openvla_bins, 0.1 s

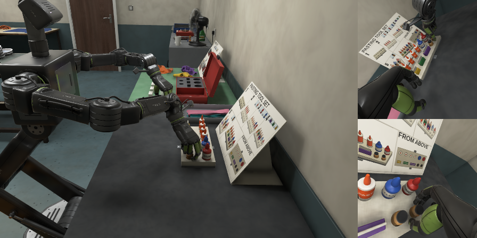R 44 141 1018, -3 89 46, 71 34 -62, 35, tips 15 21 125, 24 72 125, 6 71 125, -10 41 66, -21 39 60. L -81 -79 1266, 0 91 42, -78 -26 56, 33, tips 15 -23 125, 24 -71 125, 6 -72 125, -10 -40 66, -21 -39 59. Base. Camera 620, 2 -90 -44

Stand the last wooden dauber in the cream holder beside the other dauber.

128 123 125 128 128 128 94 128 128 128 128 128 128 128 128 128 128 128 128 128 128 128 128 128 128 128 128 128 98 128 131 128 128 126 128 128 126 128 128 128 128 128 128 128 128 128 128
